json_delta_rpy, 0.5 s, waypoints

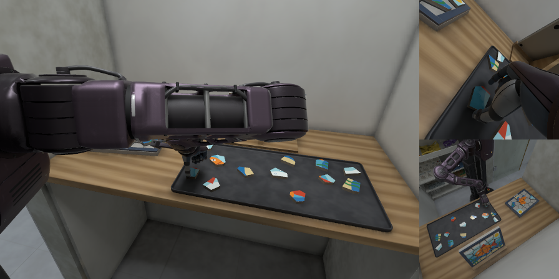R 381 -304 855, 2 -1 -100, 96 -28 2, 38, tips 12 5 104, 12 74 106, 6 36 62, -8 34 55, -18 33 49. Base. Camera -230 -351 1307, 87 -1 -50, -1 -100 0

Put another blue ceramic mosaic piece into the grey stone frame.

{"arm": {"position": {"x": 1.1, "y": 0.6, "z": -16.4}, "rotation": {"roll": 0.1, "pitch": 0.0, "yaw": -0.5}, "thumb": {"thumb_x": 0.1, "thumb_y": -0.2, "thumb_z": 0.0}, "index": {"index_x": 0.0, "index_y": 0.2, "index_z": 0.0}, "middle": {"middle_x": 0.0, "middle_y": 0.0, "middle_z": 0.1}, "ring": {"ring_x": 0.0, "ring_y": 0.0, "ring_z": 0.1}, "little": {"little_x": 0.1, "little_y": 0.1, "little_z": -0.1}}, "base": {"forward": 0.2, "left": -0.1, "turn_left": 0.0}}
